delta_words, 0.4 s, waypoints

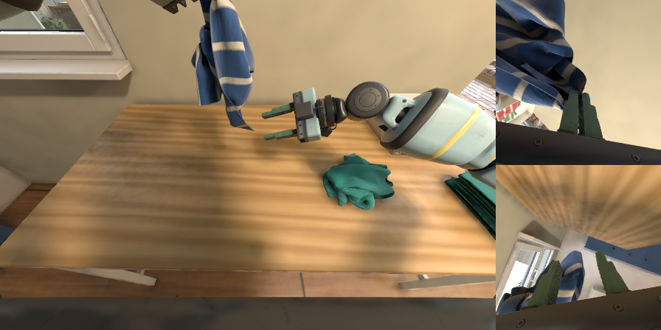R 53 265 356, -89 41 19, 7 53 -84, 48. L -66 18 395, 37 42 83, -19 -84 51, 4. Base. Head 0 50. Camera 1248, 0 77 64, 100 0 0

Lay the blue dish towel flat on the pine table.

R left 44 down 21 away 7 close 3 L right 0 tipaway 0 close 2 B500500500
